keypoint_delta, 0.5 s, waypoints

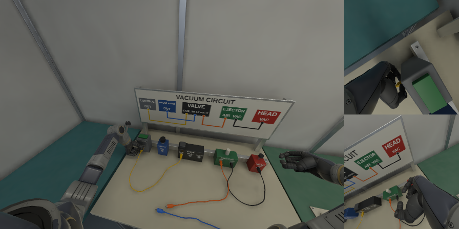R 421 407 273, -71 57 41, 64 29 71, 14, tips 17 26 106, 17 68 108, 7 44 74, -10 40 66, -21 40 59. L -197 639 495, 82 57 0, 57 -81 -16, 1, tips 18 -35 106, 18 -58 109, 6 -45 63, -10 -43 56, -22 -42 50. Base. Camera 682, 0 57 82, 100 0 0

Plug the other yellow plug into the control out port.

R500500500503502504497499498t500500500i500499500r500501499l500500500 L506496516497503501502496499t503480486i505521484m500500500r500500500l500500500 B500500500
